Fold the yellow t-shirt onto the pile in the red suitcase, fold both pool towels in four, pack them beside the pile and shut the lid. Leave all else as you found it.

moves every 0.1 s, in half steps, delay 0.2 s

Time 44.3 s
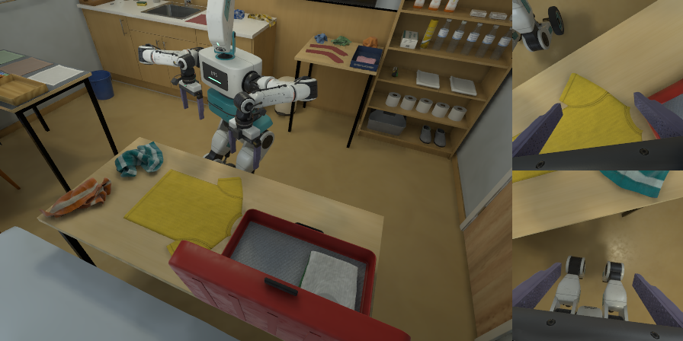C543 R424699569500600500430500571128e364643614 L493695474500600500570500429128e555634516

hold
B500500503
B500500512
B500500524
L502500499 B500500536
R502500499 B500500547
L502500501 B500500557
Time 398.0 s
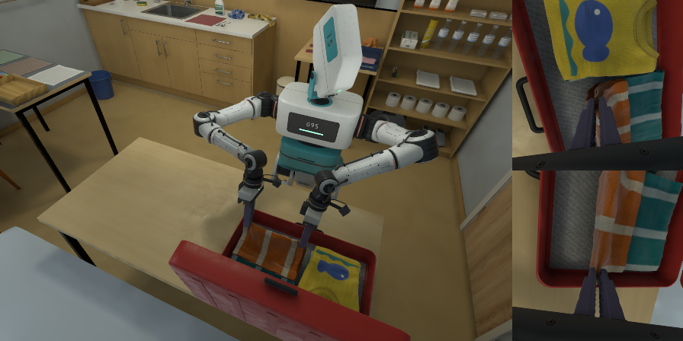C543 R498719409492596475461474412007e454658482 L547718387485596478462474411007e626628417

R512530528513500494500 L512530528513500494500
R511530526512500497500 L511528526511500495500
R511528524510500497500 L511528524509500495500
R510526520510500497500 L510526522509500495500e495508497
R507524519510500497500 L509524518509500495500e495506497
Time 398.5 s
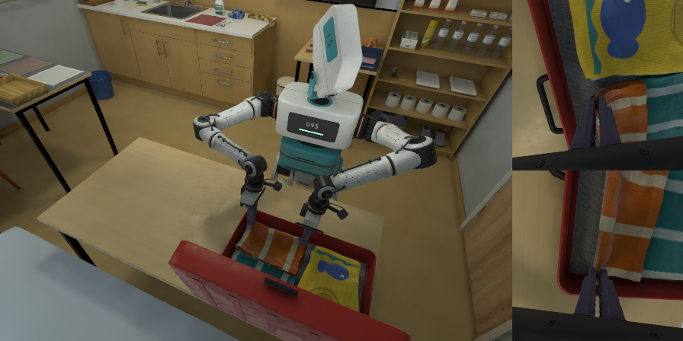C543 R501727417496599486461486409006e454662482 L550726396490599490460486409007e626633415

R506522515508500498500 L506520513508500498500
R506518513508500498500 L506518513508500498500
R503514510 L505516511
R502512508504500499500 L504512507503500497500
R502510508 L504510505
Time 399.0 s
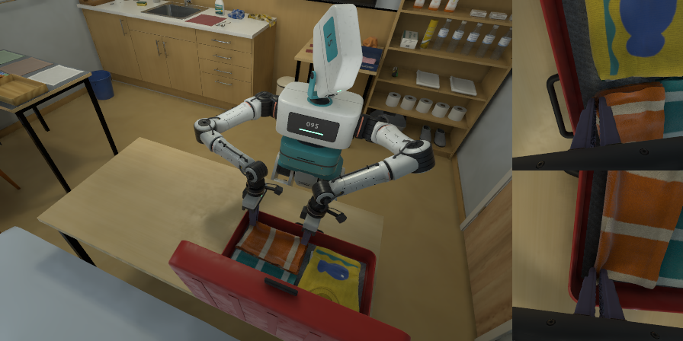C543 R504733422499600494460494408006e454665481 L553733400493600497460495409007e625636414

R502510506504500499500 L501508504502500499500
R502508506 L501508504502500499500
R501506504 L501506504
R501506504502500499500 L501504504502500499500
R501506504 L503504503
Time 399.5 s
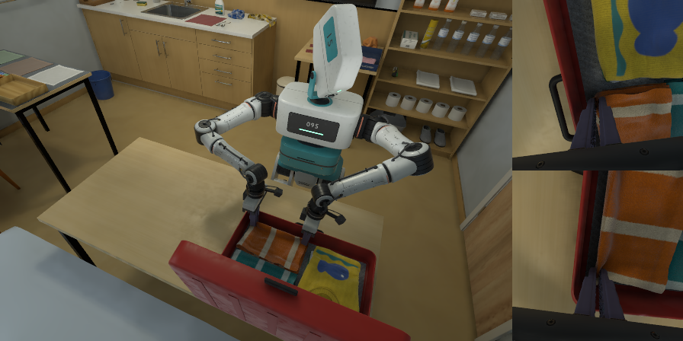C543 R504736423500600496460496408006e454666481 L553736402494600499460497408007e625637413

R501506502501500498500 L502504501502500499500
R501504502 L501504502
R501502502502500499500 L500502500501500498500
hold
hold
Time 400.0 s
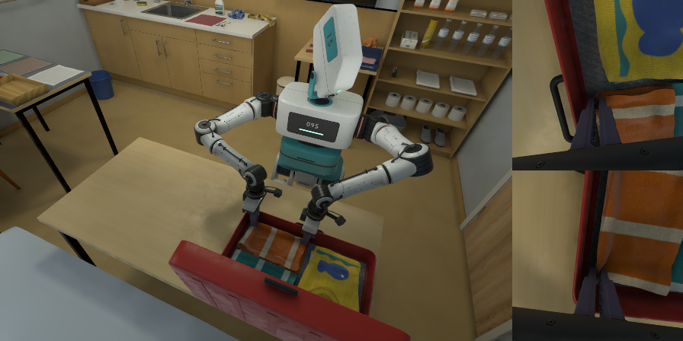C543 R504737424501600497460497408007e454667482 L553737403494600501460498408007e625638413

hold
R498500501502502499504 L501502502500500500504
R498502501502502499508 L500502500501500502508
hold
R500502500502500499512 L500502500500500500512
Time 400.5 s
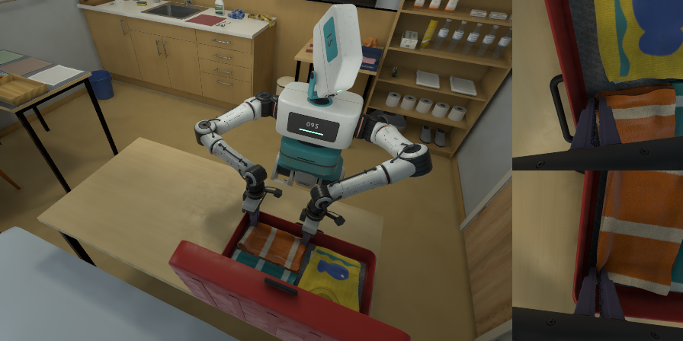C543 R504737424501600497460498408007e454667482 L553737403495600501460499408007e624638413

L500502500
R500498500
R500496500 L500498500
R500494500 L500494500
R499490498 L500490500
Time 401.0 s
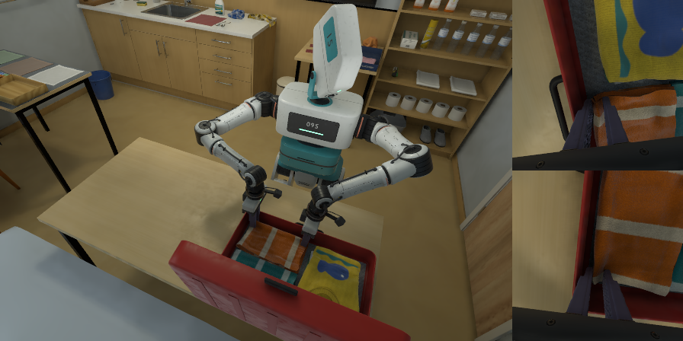C543 R504737424501600498460499408019e454667481 L554737403494600501460498408019e625639413

R499484498 L500486500
R499478498 L499476498498500501500
R500470500498500501500 L499468498
R500462500e498476501 L499464498e505478509
R499460498498500501500e499474498 L499460498498500501500
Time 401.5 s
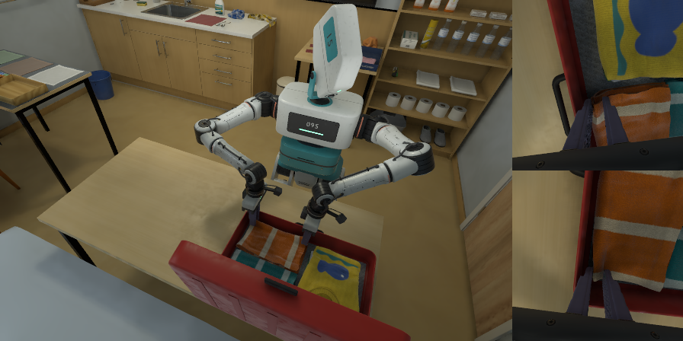C543 R504733424501600498460499408019e454666481 L553733402494600500460498408019e626637414

R499460498498500501500 L499458498
R499458498496500501503 L499458498498500501503
R499460498494500502500 L499462498495500504500
R499460498494500502504 L499460498493500504504
R498460499494500502500 L501460498494500502500
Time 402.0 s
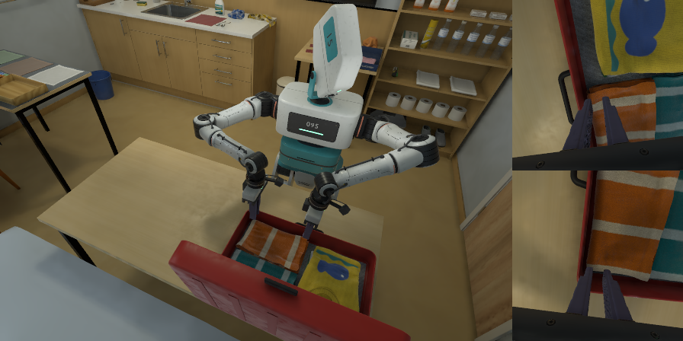C543 R504722423500600495460495409019e454660482 L553722402493600498460495408019e628631416

R498460499494500502503 L501460498494500502500
R498460499495500504500 L499460498495500504500
R498460499493500504500 L499460498494500502500e508476514
R499460496492500502500 L501460498494500502500e507474517
R498460499494500502500 L501460498494500502503
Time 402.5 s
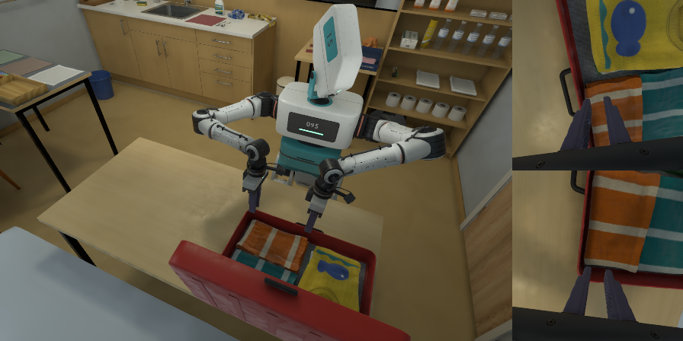C543 R504711423498599489460489409024e453655483 L553711401490599492460489409023e632626418

R498460499494500502500e500474506 L501460498495500504500
R498462499496500501503 L501462498495500504500
R498476501498500501500 L501476498
hold
hold
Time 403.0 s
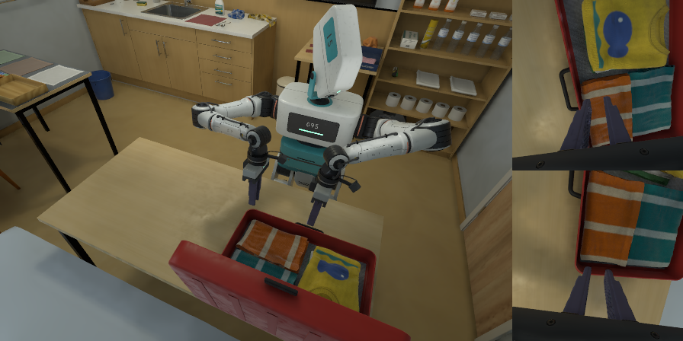C543 R503700422496599484460483410024e453649485 L554700401487598487461483410026e635621422

hold
R500500500
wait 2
R500496500 L498496501
R500486500e498486501 L499486502e498484501
R500472500e498470501 L500472500e498468501
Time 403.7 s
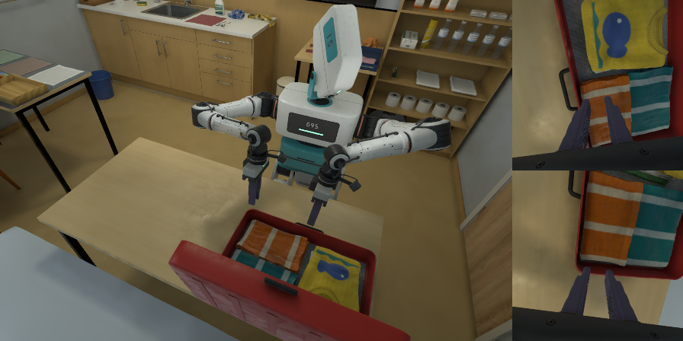C543 R503700422496599484460483410027e453649485 L554700400488598487461483410026e635620422

R500460500e498460501 L502460499e500458500
R500450500e500454500 L500450500e501454502
R500448500e500454500 L500448500e501454502
R500452500e500456500 L500452500e500456500
R500456500e500456500 L500454500e500456500
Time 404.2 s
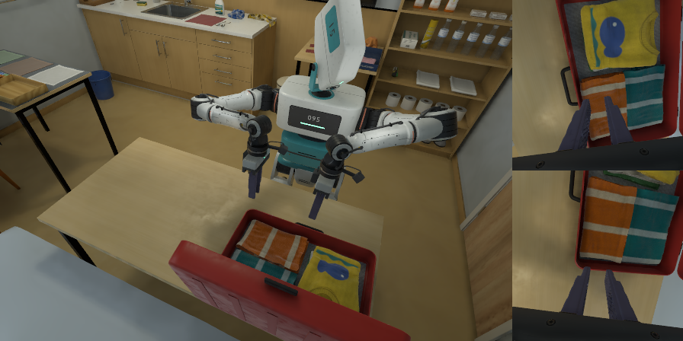C543 R503691422496599484460483410027e453640485 L554691400488598487461483410026e635612423

R500460500e498458501 L500458500e498458501
R500460500e500460500 L500460500e498460501
R500460500e500460500 L500462500e500462500
R500460500e500460500 L500462500e500462500
R500464500e498462501 L500464500e500462500
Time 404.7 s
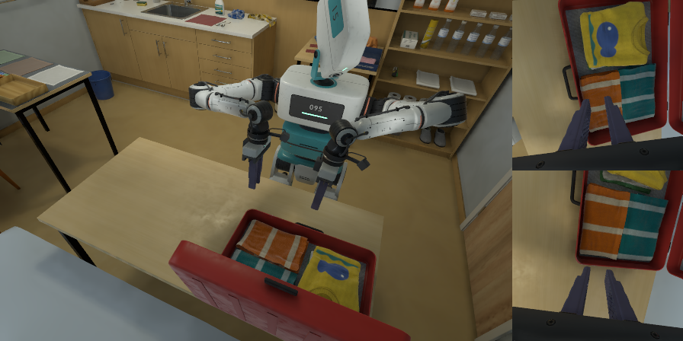C543 R503677422496599484460483410027e453628485 L554677400488598487461483410026e635600423

R500470500e498466501 L500470500e499462498
R500482500e498476501 L500482500e497472497
Le499488498
hold
L500500500
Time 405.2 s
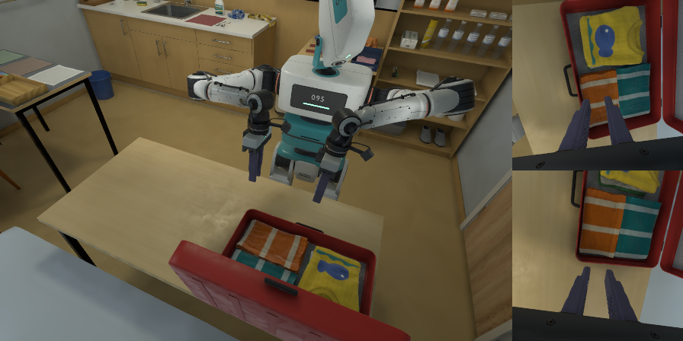C543 R503670422496599484460483410027e453619485 L554670401488598487461483410026e635590422

R500498500
hold
R498500501498498501500 L499498496498500501500
R495502504496496501500 L497496490494500502500
R494502508496496499503 L494492487492498502503
R494502508496496499500 L492492486492498502500
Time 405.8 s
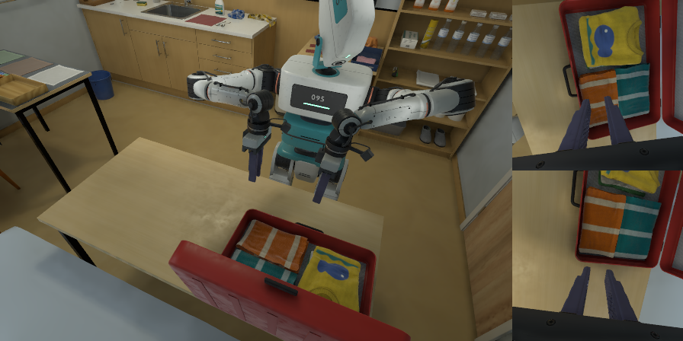C543 R503670423496598483461483409027e452619485 L553670400487598486461482410026e635590422

R492502508494494500505 L491492484490500503504
R492502508494492502500 L493490481491500505500
R491502511494492502503 L492488479489500505505
R491504511494492500500 L489488476489500505500
R487504512492492500503 L489488474487500504500
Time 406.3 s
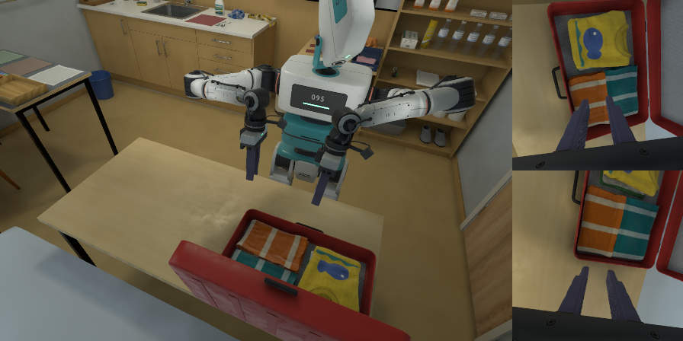C543 R501671425497597477467478408035e449620490 L551667395484596477462473411032e635589423

R485506515490490501500 L488486472485500504500
R486506516490488501505 L487484470483500507504
R486504516490488501500 L484484467483498507500e496490507
R484504517487488499504 L483482463481498507503e494488508
R481506520487486499500 L481480462479500508500e496490507
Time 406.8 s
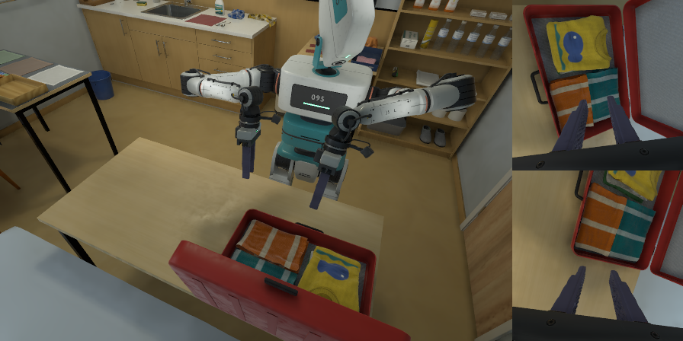C543 R497672429499595468475469408043e444623498 L548664388480591464464459416035e635588424

R481506522488486501506 L483478461477500508503
R481506522486484502500 L482478457477498508500
R482506524485484500505 L481476455476498509504
R480508524485484500500 L479476456476500509500
R480506524486484502506 L479474456476500509503
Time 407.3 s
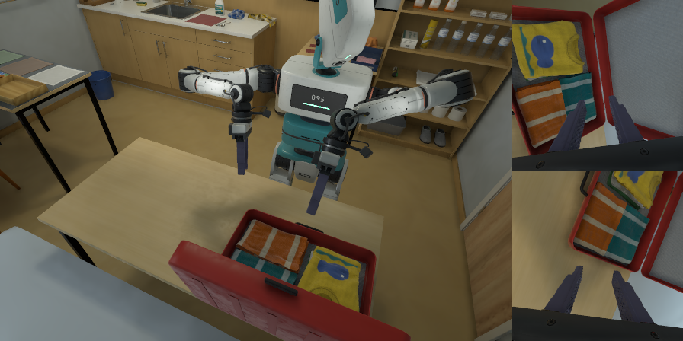C543 R493674434503591458487458410053e438627514 L544659378474582449468443425041e633585426

R480506524486484502500 L481474454476498509500e488494501
R479506522485484500505 L481474455476498509503e488496501
R480508524485484500500 L480474458476500511500e489500499
R482506524485484500505 L482476459478500510503e492510492
R483504521486484502500 L485476461477500508500e495524483
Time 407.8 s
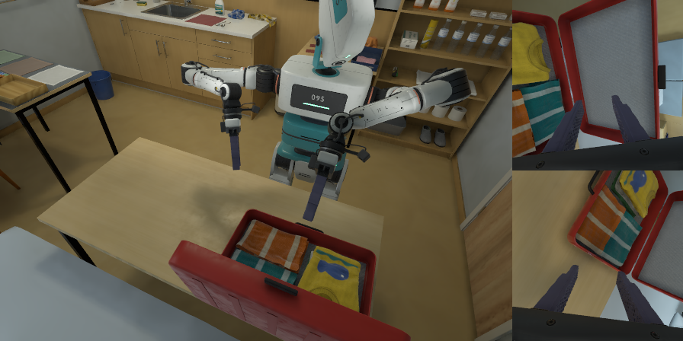C543 R486676441510583445502445417069e436631536 L537651364468564430475423441051e630585426

R483506521488486501504 L485478463479500508500e496528480
R485506519490488501500 L484478465481498507500
R485506519490488501504 L486480466481498507505
R486504518489488499500 L487482470481500507500
R488504518489488499500 L488482472483500507500
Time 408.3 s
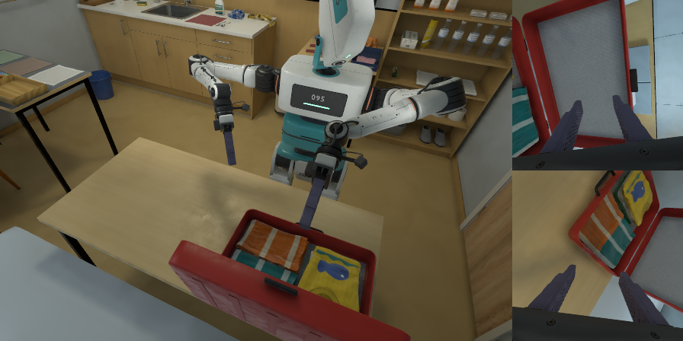C543 R482677447517576437514435425082e439631556 L533645354464546419482411457060e628589422

R490504515492490500500 L489484476487500504500
R489504513494492502505 L490486480488500503503
R491502511494492502500 L493488481489500505500
R492502508494494500500 L493490483489500505500
R492502508494496500500 L494490485490500503500
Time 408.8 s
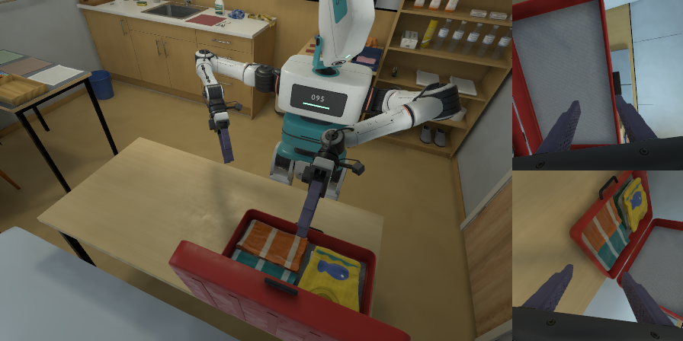C543 R479678451523570433521429433087e445630569 L530640347462533414487406470062e625593420

R492502508494494500503 L492490486492500502500
R494502508496494501500 L494492487492498502500
R496502507498496501500 L495494491495500504500
hold
L501498498498500501500
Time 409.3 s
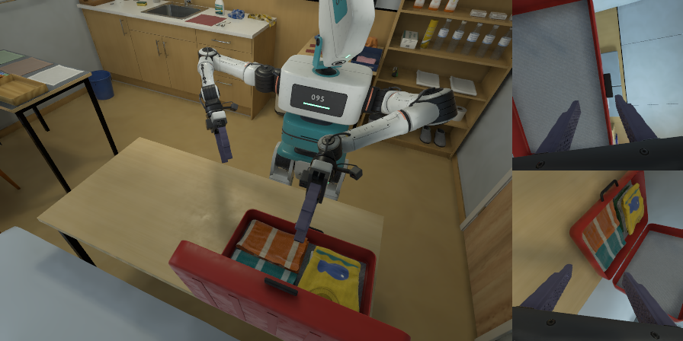C543 R477679453527567431524426437090e448629574 L528638344462525411489403477062e623595419

hold
L500502500
L499500498502500499500
L496498493
L494496485502500499500
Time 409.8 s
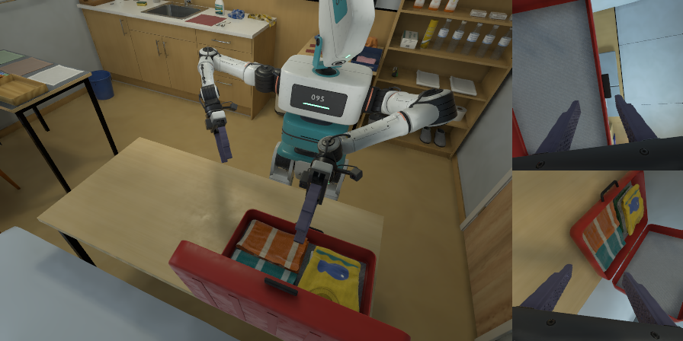C543 R477679454527567431524426438090e449629575 L528638343461524411490403479062e623596418

L491498484504500499500e487496504
L491496482504500499500e487494504
L492496479503500497500e486498502
L491498476503500497500e485502500
L489498474504500499500e484504501
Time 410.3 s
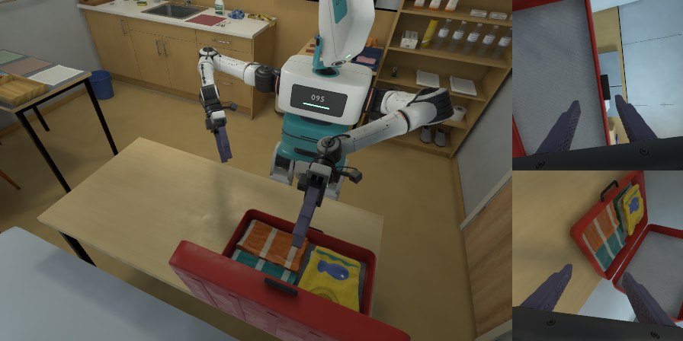C543 R477678454527567431524426438090e449629575 L526637339462527412489404476062e621595419

L487496470506500498497
L487498468506500498500
L484500467508500498500e477516494
L484500465507500496500
L486502465507500496496
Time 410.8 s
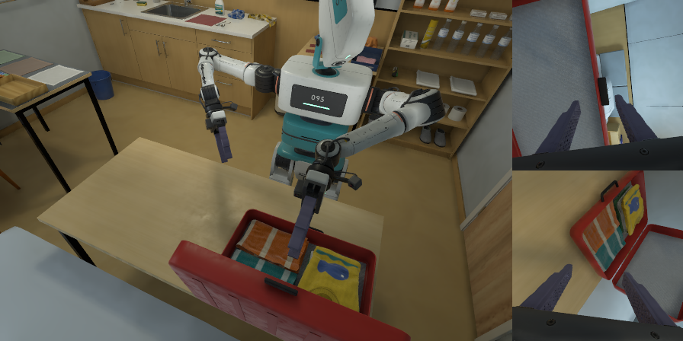C543 R477679454527567431524426438090e449630575 L523636331462531413487405471062e615596419

L484500467506500498500
L484502467504502499500
L487504468
L489508470500500500500
L488508472
